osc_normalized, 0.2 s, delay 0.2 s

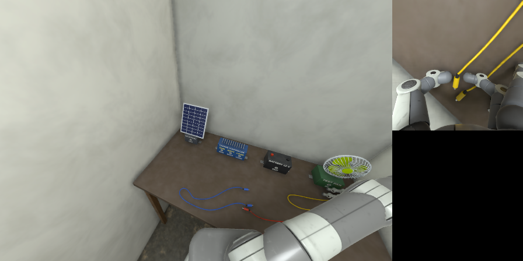R 316 -703 945, 0 0 -100, 84 55 0, 23, tips 0 -24 158, 30 125 157, 0 22 160, -30 125 157. Base. Camera 25 159 1771, 76 3 -65, 3 -100 0

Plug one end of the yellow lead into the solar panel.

[-0.004, 0.014, 0.000, 0.000, 0.000, 0.021, 0.71, 0.000, 0.012, -0.001, 0.000, 0.000, 0.000, 0.000, -0.013, -0.001, 0.000, 0.000, 0.000, 0.000, 0.000, 0.000]
